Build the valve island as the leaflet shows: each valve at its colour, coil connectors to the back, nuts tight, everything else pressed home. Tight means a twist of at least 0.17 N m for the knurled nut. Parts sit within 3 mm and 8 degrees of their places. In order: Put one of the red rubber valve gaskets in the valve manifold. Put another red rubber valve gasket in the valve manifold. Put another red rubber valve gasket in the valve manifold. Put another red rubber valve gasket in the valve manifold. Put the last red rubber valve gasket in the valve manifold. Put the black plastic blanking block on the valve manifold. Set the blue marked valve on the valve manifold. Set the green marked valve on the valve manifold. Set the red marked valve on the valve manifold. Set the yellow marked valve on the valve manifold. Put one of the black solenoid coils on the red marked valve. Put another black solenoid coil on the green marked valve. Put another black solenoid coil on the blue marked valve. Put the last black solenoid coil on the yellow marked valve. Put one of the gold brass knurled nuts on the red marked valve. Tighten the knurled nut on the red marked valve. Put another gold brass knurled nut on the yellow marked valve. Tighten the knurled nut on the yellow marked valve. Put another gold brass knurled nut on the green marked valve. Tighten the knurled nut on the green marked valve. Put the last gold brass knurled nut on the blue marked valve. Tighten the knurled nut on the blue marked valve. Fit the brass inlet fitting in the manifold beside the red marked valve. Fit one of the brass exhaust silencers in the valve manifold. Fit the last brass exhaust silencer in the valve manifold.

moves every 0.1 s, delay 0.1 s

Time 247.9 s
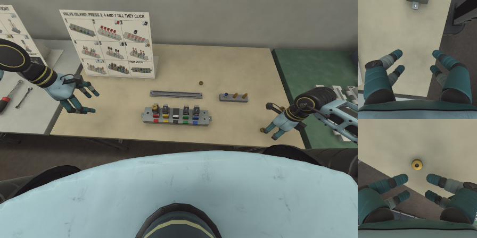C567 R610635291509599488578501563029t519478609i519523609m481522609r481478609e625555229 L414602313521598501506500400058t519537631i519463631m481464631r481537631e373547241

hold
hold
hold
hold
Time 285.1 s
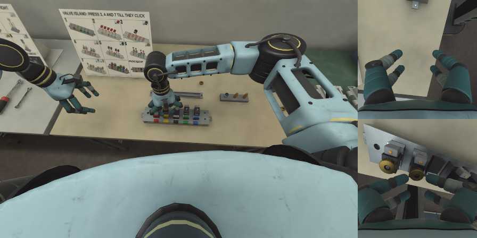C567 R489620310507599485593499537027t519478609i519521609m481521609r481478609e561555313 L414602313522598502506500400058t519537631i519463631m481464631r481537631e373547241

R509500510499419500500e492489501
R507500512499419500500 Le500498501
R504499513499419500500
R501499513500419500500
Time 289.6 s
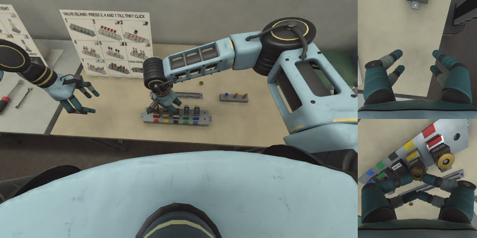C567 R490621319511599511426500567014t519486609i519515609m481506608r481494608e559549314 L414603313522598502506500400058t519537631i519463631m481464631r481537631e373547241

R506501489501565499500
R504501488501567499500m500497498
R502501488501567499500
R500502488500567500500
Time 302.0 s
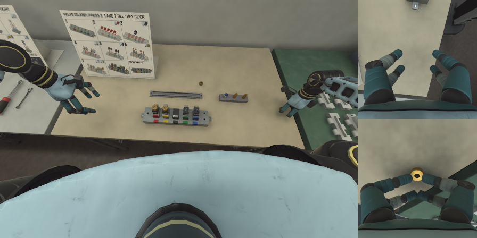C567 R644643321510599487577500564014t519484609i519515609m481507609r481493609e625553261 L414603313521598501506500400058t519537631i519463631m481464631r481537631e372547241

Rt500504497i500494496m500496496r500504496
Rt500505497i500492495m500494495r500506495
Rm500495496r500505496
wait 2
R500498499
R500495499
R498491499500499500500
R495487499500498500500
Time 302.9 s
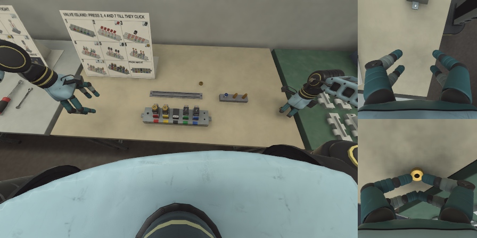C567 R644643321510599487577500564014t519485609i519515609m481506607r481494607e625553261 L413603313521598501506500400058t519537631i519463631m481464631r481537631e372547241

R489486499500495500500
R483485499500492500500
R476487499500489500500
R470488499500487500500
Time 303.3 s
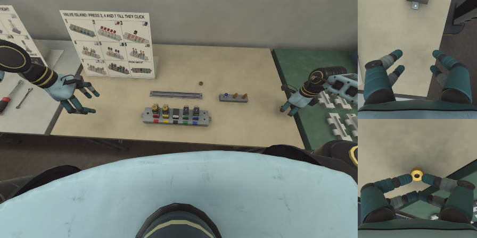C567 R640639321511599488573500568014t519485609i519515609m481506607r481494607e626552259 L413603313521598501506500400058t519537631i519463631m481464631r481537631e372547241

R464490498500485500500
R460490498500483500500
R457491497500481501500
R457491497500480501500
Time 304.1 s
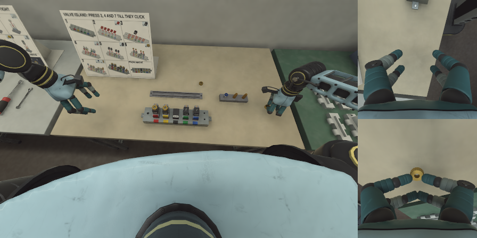C567 R616633320515599494542499591014t519485609i519515609m481506607r481494607e627550255 L414603313521598501506500400058t519537631i519463631m481464631r481537631e373547241

R456491497500480500500
R456491498500480501500
R456491497499480501500
R455491497499480501500
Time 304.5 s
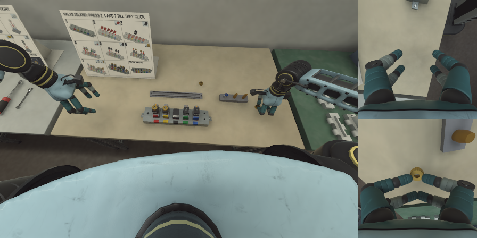C567 R602630320516599497522499598014t519485609i519515609m481506607r481494607e626550257 L414603313521598501506500400058t519537631i519463631m481464631r481537631e373547241

R456491498500480500500
R456491498500480500500
R456491498500480500500
R455491497500480500500
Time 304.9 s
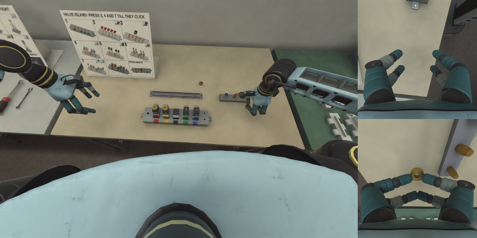C567 R588628320517599500500500600014t519485609i519515609m481506607r481494607e625552262 L414603313521598501506500400058t519537631i519463631m481464631r481537631e373547241

R455491497500480501500e492503524
R456491497500480501500e490504525
R457491498500480500500e488503528
R457491498500480500500e487506528
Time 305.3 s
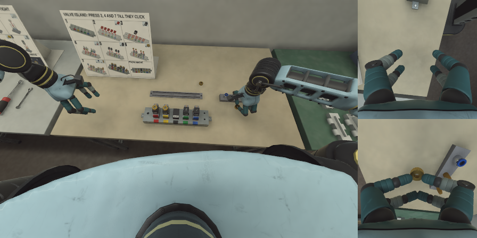C567 R574625320516599504478500598014t519485609i519515609m481506607r481494607e623554269 L414603313521598502506500400058t519537631i519463631m481464631r481537631e373547241

R456491498500480500500
R456491497500480501500
R456491497500480501500
R456491497500480501500
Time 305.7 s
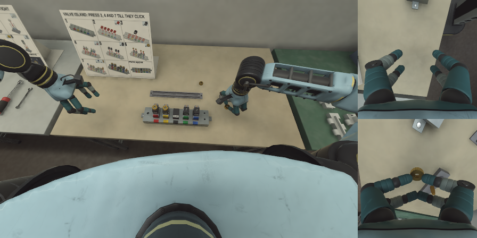C567 R560622319515599507457500590014t519485609i519515609m481506607r481494607e619555278 L414603313521598501506500400058t519537631i519463631m481464631r481537631e373547241

R456491497500480500500
R456491498500480500500
R456491498500480500500
R457491498500480500500
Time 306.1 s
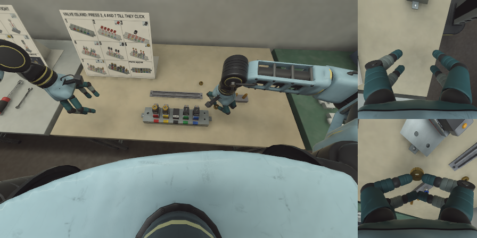C567 R546619319513599510439500579014t519485609i519515609m481506607r481494607e612557288 L414603313521598502506500400058t519537631i519463631m481464631r481537631e373547241

R457491497500480501500
R457491497500480501500
R456491497500480501500
R457491498500480501500
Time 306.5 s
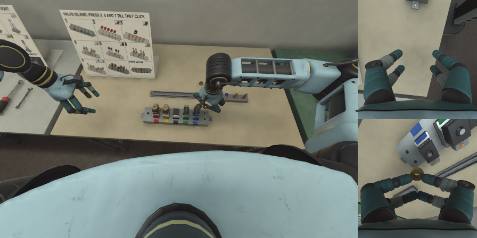C567 R531616319510599513421500562014t519485609i519515609m481506607r481494607e600559299 L414603313521598502506500400058t519537631i519463631m481464631r481537631e373547241

R458491498500481500500
R461492498500482500500
R465494498500484500500
R471498498500486501500
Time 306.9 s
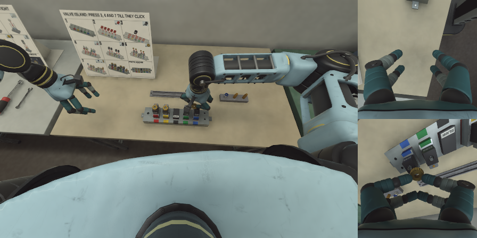C567 R518614319508599514411501545014t519485609i519515609m481506607r481494607e590559305 L414603313521598501506500400058t519537631i519463631m481464631r481537631e373547241

R479504498500489501500
R487509498500493501500
R494510498
R498508499
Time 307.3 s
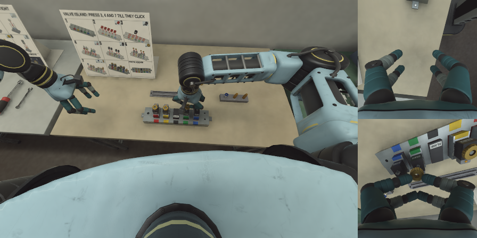C567 R512615319507599515407501537014t519485609i519515609m481506607r481494607e586559307 L414603313522598502506500400058t519537631i519463631m481464631r481537631e373547241

hold
hold
hold
hold
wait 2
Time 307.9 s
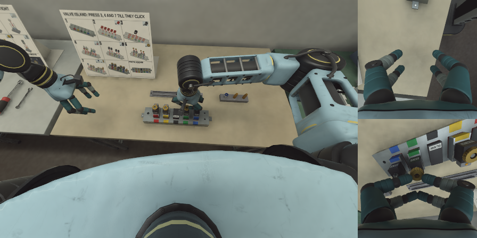C567 R512617319506599515407500536014t519485609i519515609m481506607r481494607e585560307 L414603313522598502506500400058t519537631i519463631m481464631r481537631e373547241

R502500499
R503500499
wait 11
R500500499
R500502499
R500504499
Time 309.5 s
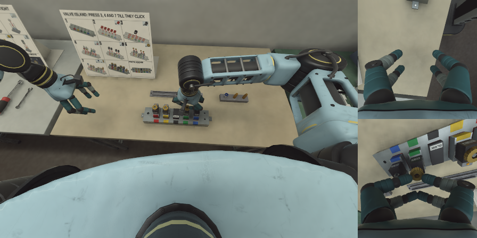C567 R512617319506599515407500536014t519485609i519515609m481506607r481494607e585560307 L414603313522598502506500400058t519537631i519463631m481464631r481537631e373547241

R501505499
R501506499
R501506499
R501506499
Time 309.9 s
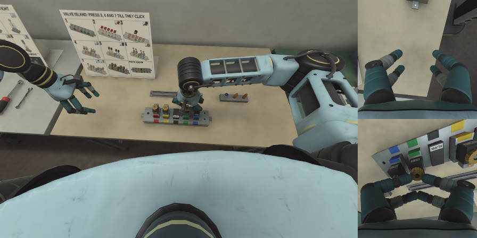C567 R512619319506599515407500536014t519485609i519515609m481506607r481494607e585561307 L414603313522598502506500400058t519537631i519463631m481464631r481537631e373547241

hold
R501503499
hold
hold
R502502499500506500500
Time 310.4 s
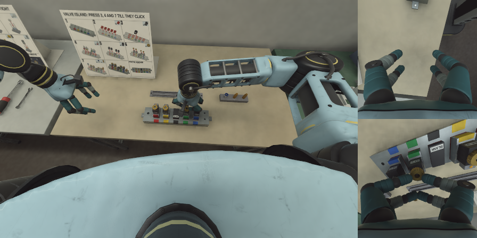C567 R512620319506599515407500536014t519485609i519515609m481506607r481494607e585561307 L414603313522598502506500400058t519537631i519463631m481464631r481537631e373547241

R503502499500513500500t500504499m500497498r500503498
R505502498500526500500i500493496
R507502496501537500500
R507502495501546500500
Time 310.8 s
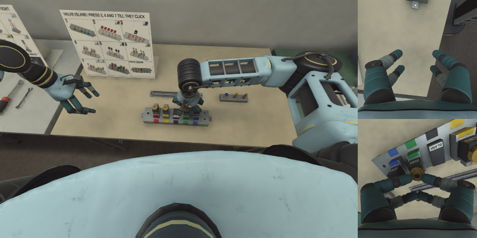C567 R513620319507599514411500546014t519484609i519515609m481506607r481494607e585562307 L414603313522598502506500400058t519537631i519463631m481464631r481537631e373547241

R507502494501551500500r500502498
R507502492500554500500i500494496m500498498
R506502491500555500500
R505502491500555499500
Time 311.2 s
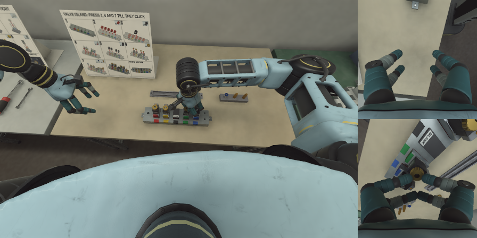C567 R514620317513599509445500584014t519485609i519515609m481506607r481494607e584564307 L414603313522598502506500400058t519537631i519463631m481464631r481537631e373547241

R503502490500555499500m500498499e497503500
R502502490500555499500t500503499e498498501
R501502490500555500500
R499502490500555500500
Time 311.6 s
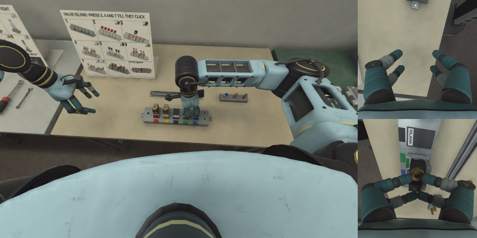C567 R515620314516599500501500600014t519485609i519515609m481506607r481494607e583566307 L414603313522598502506500400058t519537631i519463631m481464631r481537631e373547241

R498502491500555499500
R497502491500555499500
R495502492500555499500
R494502493500555500500
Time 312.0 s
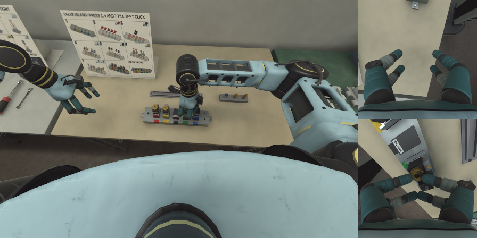C567 R514620311513599491557500582014t519485609i519515609m481506607r481494607e583568306 L414603313522598502506500400058t519537631i519463631m481464631r481537631e373547241

R494502494500555500500
R493502495499555500500
R492502496499555500500
R492502497499555500500
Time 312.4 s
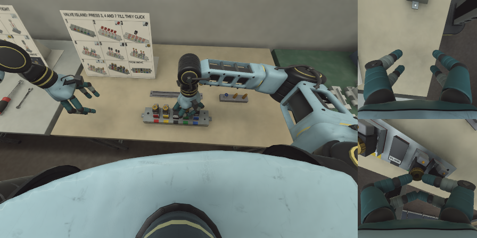C567 R512620309506599486593500537014t519485609i519515609m481506607r481494607e585570305 L414603313522598502506500400058t519537631i519463631m481464631r481537631e373547241

R492502499500555500500
R492502500500555500500
R492502502499555500500
R492502503499554500500
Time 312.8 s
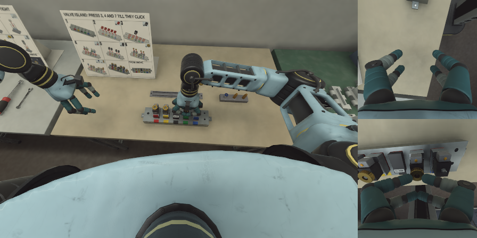C567 R509620309497599485598500479014t519485609i519515609m481506607r481494607e586573303 L414603313522598502506500400058t519537631i519463631m481464631r481537631e373547241

R493502504499554500500
R494502505499555500500
R495502506500555501500
R496502507500555501500
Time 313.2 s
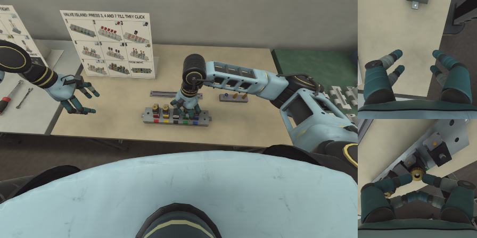C567 R506621310489599489570500429014t519485609i519515609m481506607r481494607e587575302 L414603313522598502506500400058t519537631i519463631m481464631r481537631e373547241

R497502508500555501500
R498502508500555501500
R500502508500555501500
R501502508500553501500
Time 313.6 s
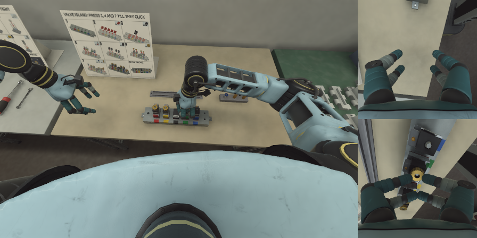C567 R505621313484599499511501401014t519485609i519515608m481506607r481494607e588578300 L414603313522598502506500400058t519537631i519463631m481464631r481537631e373547241

R502502508499550501500
R503502506499540501500
R503502504500529500500
R502502502500517500500
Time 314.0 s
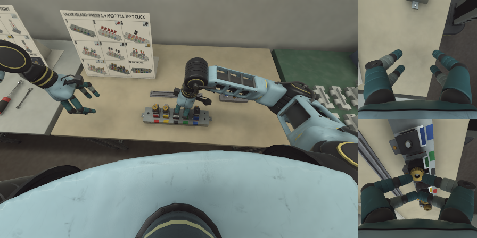C567 R505621316485599506465500406014t519485609i519515608m481506607r481494607e588580299 L414603313522598502506500400058t519537631i519463631m481464631r481537631e373547241

hold
hold
hold
hold
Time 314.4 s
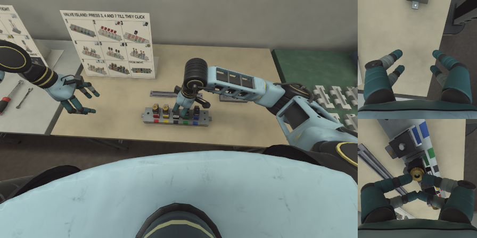C567 R506621316486599508452500412014t519485609i519515608m481506607r481494607e587581298 L414603313522598502506500400058t519537631i519463631m481464631r481537631e373547241

Ri500496498m500498499r500502499
R501501499t500501500i500499500m500499500r500501500
R501500499t500499500i500501500m500501500r500499500
R501499499500499501500t500496500i500503500m500503500r500497500
R500500498500492501500t500494500i500506500m500505500r500495500
R499500497500482500500t500491500i500508500m500513500r500487500
R499500494500464500500t500497500i500504500m500512501r500488501
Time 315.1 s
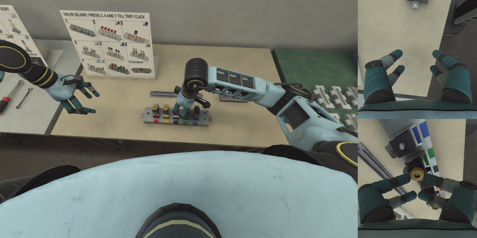C567 R505621316485599507458500409025t519479609i519520609m481512608r481488608e587581298 L414603313522598501506500400058t519537631i519463631m481464631r481537631e373547241

R498500491500447500500
R500500488500433500500m500505501r500495501
R502500486500426500500
R505499486500422501500
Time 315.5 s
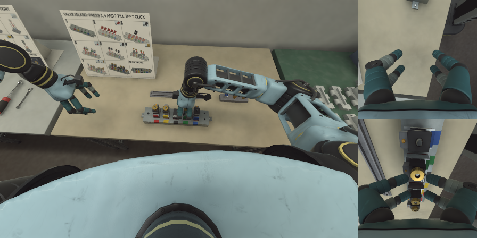C567 R505621313485599498510500400027t519478609i519522609m481521609r481479609e587579299 L414603313522598502506500400058t519537631i519463631m481464631r481537631e373547241

R508500487500421501500
R510499490500420501500
R512500491500420500500
R514499494500420500500
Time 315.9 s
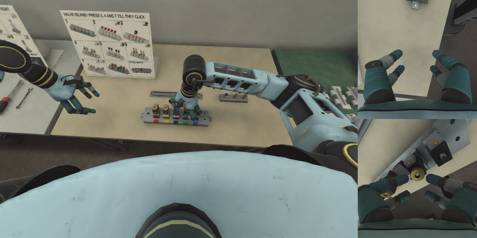C567 R507621309491599487581500442027t519479609i519522609m481521609r481479609e587575301 L414603313522598502506500400058t519537631i519463631m481464631r481537631e373547241

R515499497500421500500
R515499500500421500500
R514500503500421500500
R513500506500420500500
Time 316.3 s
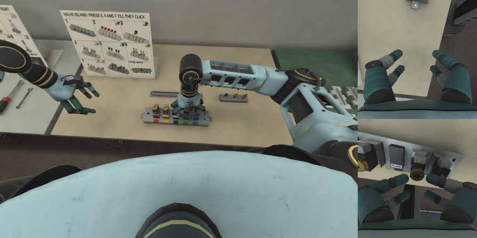C567 R512621309505599485594500534027t519479609i519522609m481521609r481479609e585570305 L414603313522598502506500400058t519537631i519463631m481464631r481537631e373547241

R512500508500420499500
R510499510500420499500
R507499511500420499500
R504499512500421500500
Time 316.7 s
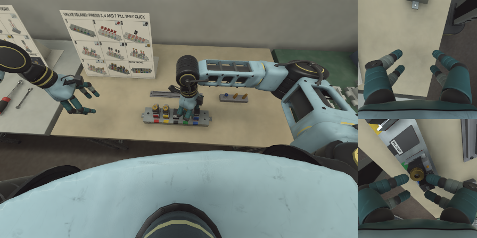C567 R515621312515599495535500594027t519479609i519522609m481521609r481479609e583566307 L414603313522598502506500400058t519537631i519463631m481464631r481537631e373547241

R501500513500421500500
R498499512500423500500
R496499511500427499500
R496500507500441499500
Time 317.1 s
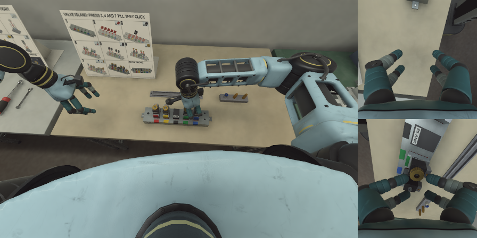C567 R515621316514599507454500589027t519479609i519522609m481521609r481479609e583562308 L414603313522598502506500400058t519537631i519463631m481464631r481537631e373547241

R496500505500457500500
R498500502500475500500
hold
hold
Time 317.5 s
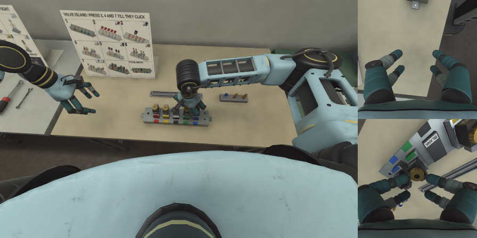C567 R514621318511599512424500565027t519479609i519522609m481521609r481479609e584560308 L414603313522598502506500400058t519537631i519463631m481464631r481537631e373547241

hold
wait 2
Rt500505500i500495500m500495500r500505500
hold
Rt500505500m500495500r500505500
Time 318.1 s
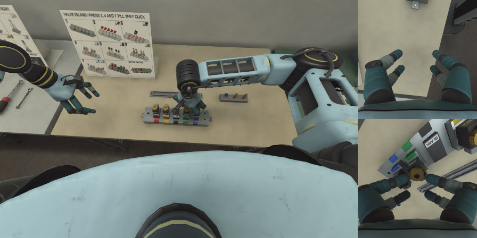C567 R514621318511599512424500564025t519479609i519521609m481521609r481479609e584560308 L414603313522598502506500400058t519537631i519463631m481464631r481537631e373547241

Rt500505500i500495500m500495500r500505500
Rt500503500i500496500m500495500r500505500
Rt500499500i500496500m500495500r500505500
Ri500501500m500495500r500505500
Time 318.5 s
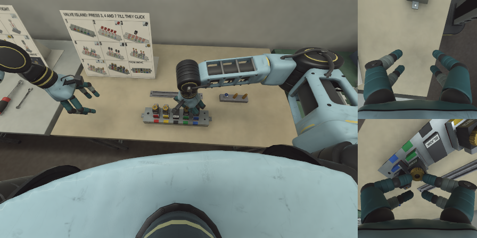C567 R514621318511599512424500564014t519485609i519515609m481514609r481486609e584560308 L414603313522598502506500400058t519537631i519463631m481464631r481537631e373547241

Rm500495500r500505500
Rm500495500r500505500
Rm500495500r500505500
Rm500495500r500505500
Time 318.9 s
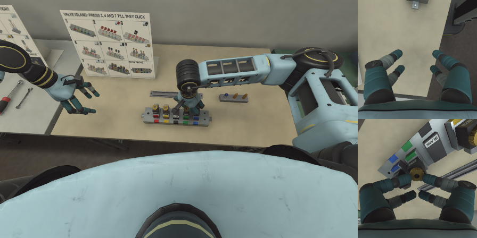C567 R514621318511599512424500564017t519483609i519516609m481508609r481492609e584560308 L414603313522598501506500400058t519537631i519463631m481464631r481537631e373547241

Rt500501500i500497499m500499499r500501499
Rt500503499i500495498m500497497r500503497
Ri500495498
Rt500503498
R501501499t500503499i500496498
R501502499i500495497m500496497r500504497
Rt500504498
Ri500494497m500495497r500505497
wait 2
R502502499500507500500
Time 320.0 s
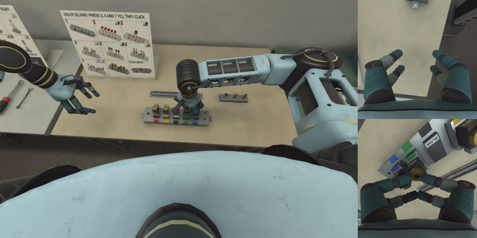C567 R514621318510599512424500565014t519485608i519515608m481506608r481494608e584560308 L414603313522598502506500400058t519537631i519463631m481464631r481537631e373547241

R504502498500515500500m500496497r500504497
R505502496500531500500
R507502494501544500500i500495497
R507502491501556500500t500503499
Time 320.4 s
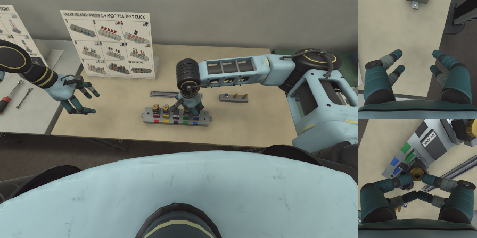C567 R515621317513599509442500582014t519485608i519515608m481506608r481494608e584561308 L414603313522598502506500400058t519537631i519463631m481464631r481537631e373547241

R506502490500562500500
R504502489500566499500i500495498r500503498
R502501488500567499500m500497498
R500502488500567499500
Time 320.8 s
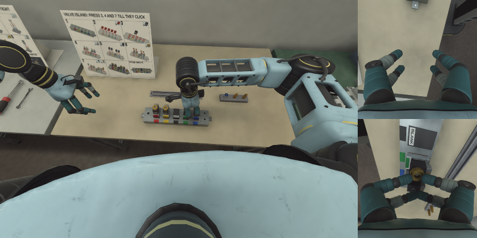C567 R516621314515599500497500600014t519485608i519515608m481506608r481494608e584564307 L414603313522598502506500400058t519537631i519463631m481464631r481537631e373547241

R498502488500567500500
R496502489500567500500
R495502490500567500500
R493502492499567499500
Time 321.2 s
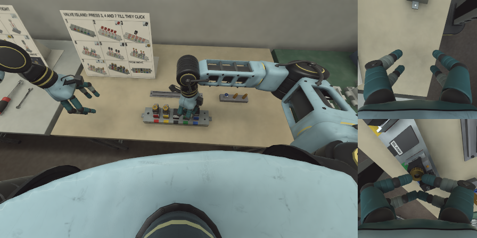C567 R514621311512599490564500577014t519485608i519515608m481506608r481494608e584567306 L414603313522598502506500400058t519537631i519463631m481464631r481537631e373547241

R492502493499568500500
R491502495499568500500
R490502497500568500500
R490502499499567500500
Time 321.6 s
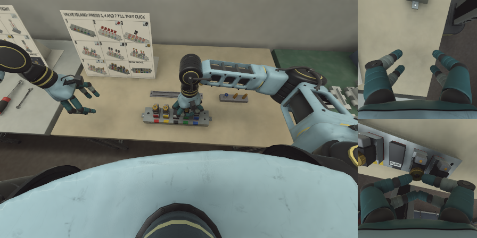C567 R511621309502599485599500516014t519485608i519514608m481506608r481494608e585571304 L414603313522598502506500400058t519537631i519463631m481464631r481537631e373547241

R490502501499567500500
R490502503499567500500
R491502505500567500500
R493502507500568500500
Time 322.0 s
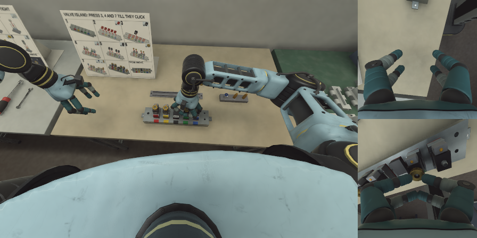C567 R508621309492599487585500447014t519485608i519514608m481506608r481494608e587574302 L414603313522598502506500400058t519537631i519463631m481464631r481537631e373547241

R494502509500568501500
R496502510499568501500
R498502511500567501500
R500502511500567501500
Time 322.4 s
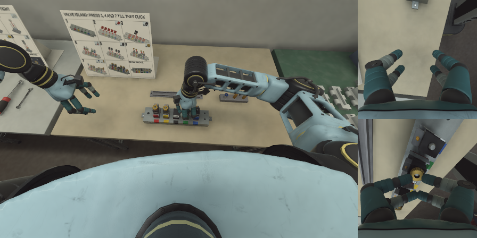C567 R505621312485599496528500404014t519485608i519514608m481506608r481494608e588577301 L414603313522598502506500400058t519537631i519463631m481464631r481537631e373547241

R502502511500567501500
R504502510500565501500
R505502509500560501500
R505502507500549501500
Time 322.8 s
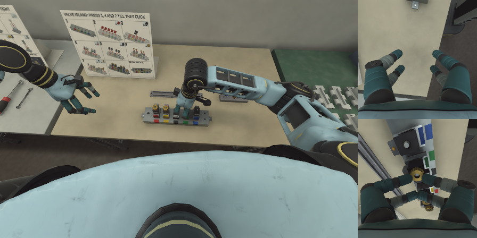C567 R506621316486599508452500412014t519485608i519515608m481506608r481494608e587581299 L414603313522598502506500400058t519537631i519463631m481464631r481537631e373547241

R505502505500536501500
hold
R503502501501511500500
hold
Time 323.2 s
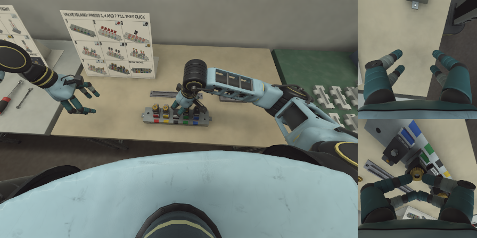C567 R507621318489599511428500430014t519485608i519515608m481506608r481494608e586582298 L414603313522598502506500400058t519537631i519463631m481464631r481537631e373547241

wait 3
R501501500t500502499i500496498r500503498
Rt500501499i500499499m500499499r500501499
R501500500t500499500i500501500m500501500r500499500
R501500499500498501500t500496500i500503500m500503500r500497500
R500500499500492501500t500494501i500505501m500505500r500495500
